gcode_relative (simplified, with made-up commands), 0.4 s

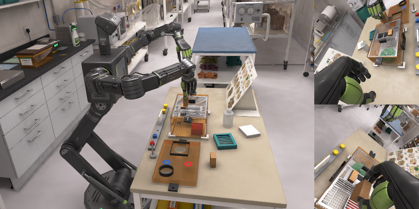R 474 -94 1048, -1 1 -100, -1 100 1, 40, tips 15 20 124, 21 75 125, 4 76 125, -13 70 121, -28 72 109. L 414 308 1112, 0 0 -100, -64 77 0, 31, tips 15 -24 125, 21 -70 126, 4 -70 125, -12 -70 122, -28 -73 109. Base. Camera 608 -1460 1665, -19 88 -44, 98 18 -5

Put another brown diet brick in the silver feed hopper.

T1 G91 G1 X15.8 Y58.5 Z-29.7 A0.2 B0.3 C-0.6 S25.2
T1 M100 (thumb) 1.2 0.0 0.0
T2 G91 G1 X0.2 Y0.9 Z-0.3 A0.0 B0.0 C0.0 S30.7
